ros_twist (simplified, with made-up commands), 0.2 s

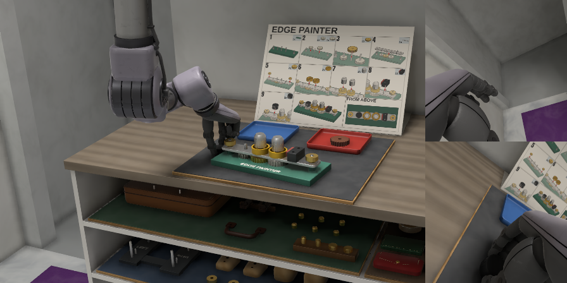R 440 -293 28, 0 0 -100, 88 -48 0, 24, tips 15 25 124, 22 63 125, 5 64 125, -11 40 59, -27 37 55. L 592 425 230, 0 0 -100, -100 0 0, 96, tips 15 12 123, 26 -105 124, 5 -106 125, -16 -106 122, -40 -102 103. Base. Camera -985 -478 599, 92 13 -36, 11 -99 -7

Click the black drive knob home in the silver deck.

right_twist: {linear: {x: 0.001, y: -0.001, z: 0.034}, angular: {x: 0.00, y: 0.00, z: 0.00}}
right_gripper: {position: 0.009}
right_thumb: {thumb_x: 0.000, thumb_y: 0.000, thumb_z: 0.000}
right_index: {index_x: 0.000, index_y: 0.000, index_z: 0.000}
right_middle: {middle_x: 0.000, middle_y: 0.000, middle_z: 0.000}
right_ring: {ring_x: 0.000, ring_y: 0.003, ring_z: -0.008}
right_little: {little_x: 0.000, little_y: 0.003, little_z: -0.005}
left_twist: {linear: {x: 0.000, y: 0.000, z: 0.000}, angular: {x: 0.00, y: 0.00, z: 0.00}}
left_gripper: {position: 0.096}
left_thumb: {thumb_x: 0.000, thumb_y: 0.000, thumb_z: 0.000}
left_index: {index_x: 0.000, index_y: 0.000, index_z: 0.000}
left_middle: {middle_x: 0.000, middle_y: 0.000, middle_z: 0.000}
left_ring: {ring_x: 0.000, ring_y: 0.000, ring_z: 0.000}
left_little: {little_x: 0.000, little_y: 0.000, little_z: 0.000}
cmd_vel: {linear: {x: 0.000, y: 0.000}, angular: {z: 0.00}}
